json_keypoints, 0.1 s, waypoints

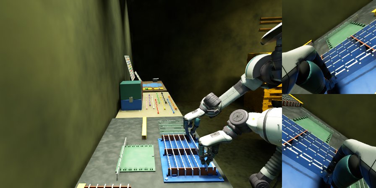R 605 -30 60, 14 0 -99, 99 1 14, 0, tips 22 50 152, 25 67 155, 9 56 79. L 604 294 59, 14 1 -99, -99 0 -14, 0, tips 22 -51 153, 25 -68 155, 9 -56 79. Base. Camera 869 1078 558, 3 -98 -20, -100 -3 -4
{"right": {"points": [588.1, -29.8, 178.6, 595.0, -30.1, 58.4, 614.8, -30.0, 61.2], "thumb": [21.8, 50.0, 152.3], "index": [25.1, 67.1, 154.5], "middle": [8.6, 55.8, 79.0]}, "left": {"points": [587.1, 293.7, 178.3, 594.0, 294.5, 58.0, 613.9, 294.4, 60.8], "thumb": [21.7, -50.5, 152.6], "index": [24.8, -67.6, 155.0], "middle": [9.0, -55.7, 79.0]}, "base": [0.0, 0.0, 0.000]}

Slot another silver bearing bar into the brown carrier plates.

{"right": {"points": [588.0, -30.1, 165.5, 595.0, -30.3, 45.3, 614.8, -30.1, 48.1], "thumb": [26.9, 84.0, 136.3], "index": [31.6, 32.5, 135.8], "middle": [8.6, 55.0, 79.6]}, "left": {"points": [586.9, 293.7, 167.4, 593.9, 294.4, 47.1, 613.7, 294.2, 50.0], "thumb": [26.6, -85.7, 135.7], "index": [32.6, -31.5, 135.9], "middle": [9.0, -55.0, 79.6]}, "base": [-0.1, 0.5, 0.001]}
